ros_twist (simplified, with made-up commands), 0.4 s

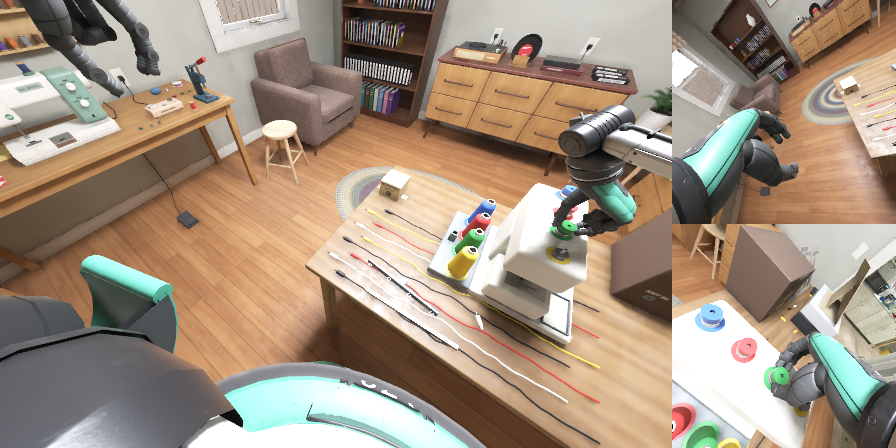R 551 -338 263, 0 1 -100, -9 -100 -1, 23, tips 15 25 125, 24 63 125, 6 64 125, -10 42 56, -22 42 51. L 319 399 548, 14 0 -99, -99 0 -14, 40, tips 15 -19 125, 24 -74 126, 6 -74 125, -10 -40 66, -21 -40 59. Base. Head 20 48. Camera 94 27 644, 59 23 -77, 34 -94 -2

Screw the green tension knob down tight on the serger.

right_twist: {linear: {x: 0.002, y: 0.001, z: 0.000}, angular: {x: 0.00, y: -0.01, z: -0.01}}
right_gripper: {position: 0.029}
right_thumb: {thumb_x: 0.000, thumb_y: -0.013, thumb_z: 0.001}
right_index: {index_x: 0.001, index_y: 0.010, index_z: 0.001}
right_middle: {middle_x: 0.000, middle_y: 0.010, middle_z: 0.000}
right_ring: {ring_x: 0.000, ring_y: 0.000, ring_z: 0.000}
right_little: {little_x: 0.000, little_y: 0.000, little_z: 0.000}
left_twist: {linear: {x: 0.000, y: 0.000, z: 0.000}, angular: {x: 0.00, y: 0.00, z: 0.00}}
left_gripper: {position: 0.040}
left_thumb: {thumb_x: 0.000, thumb_y: 0.000, thumb_z: 0.000}
left_index: {index_x: 0.000, index_y: 0.000, index_z: 0.000}
left_middle: {middle_x: 0.000, middle_y: 0.000, middle_z: 0.000}
left_ring: {ring_x: 0.000, ring_y: 0.000, ring_z: 0.000}
left_little: {little_x: 0.000, little_y: 0.000, little_z: 0.000}
cmd_vel: {linear: {x: 0.000, y: 0.000}, angular: {z: 0.000}}
head: {pan: 0.00, tilt: 0.00}
